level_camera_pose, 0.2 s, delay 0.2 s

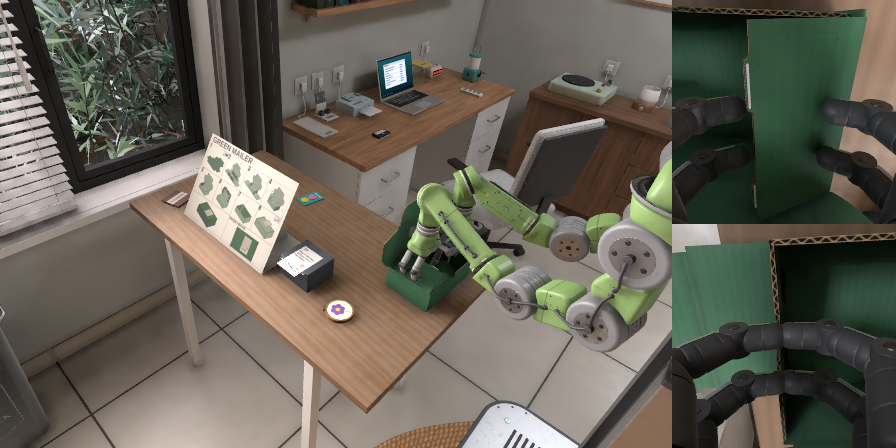R 428 895 1073, 4 100 -4, -71 0 -70, 0, tips 19 -5 128, 18 5 128, -18 5 129, -18 -5 129. L 296 864 942, 3 100 3, -69 5 -72, 45, tips 18 30 130, 18 -31 131, -18 -31 131, -18 31 130. Base. Camera 953, 4 60 80, 100 -7 0
R607724518504600496429500430000t500500500i500500500m500500500r500500500 L574716486503600503431505428045t500500500i500500500m500500500r500500500 B500500500

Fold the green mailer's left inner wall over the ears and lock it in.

R608727518504600496429500430000t500515491i500476483m500476482r500524482 L581724493500600500431500428045t500500501r500500501
